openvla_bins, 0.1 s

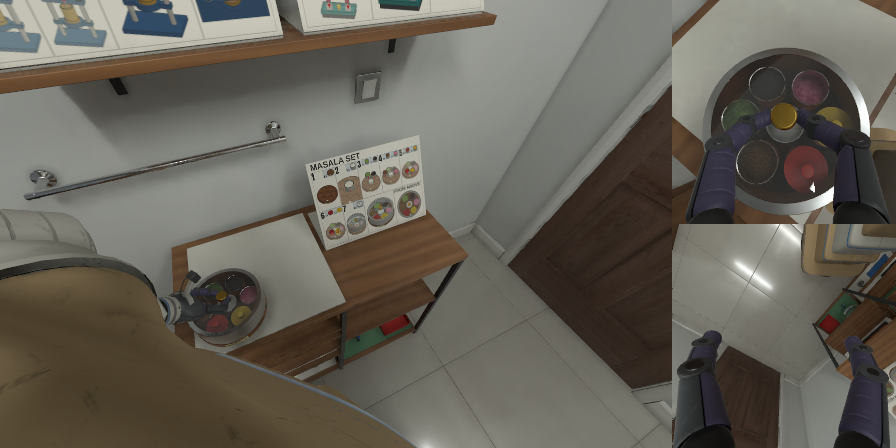R 492 230 185, 0 65 76, -84 -42 36, 126, tips 0 -74 146, 0 74 147. L -305 194 699, 30 8 95, 88 36 -31, 20, tips 0 19 145, 0 -18 146. Base. Head 33 49. Camera 758, 0 -65 -76

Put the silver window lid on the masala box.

128 128 128 128 128 128 255 128 128 128 128 128 128 128 128 128 128 128 128 14 128 140 132 128 110 136 128 128 128 128 128
